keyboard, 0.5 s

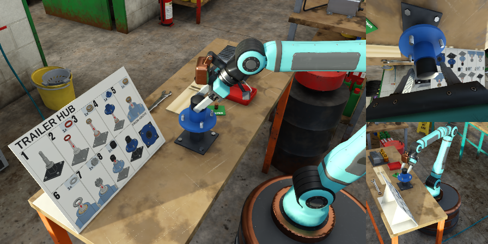R 47 615 812, -64 77 6, -10 0 -99, 64. Base. Camera 1644, 0 65 76, 100 1 0

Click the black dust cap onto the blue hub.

> d45 r46 s4 l1
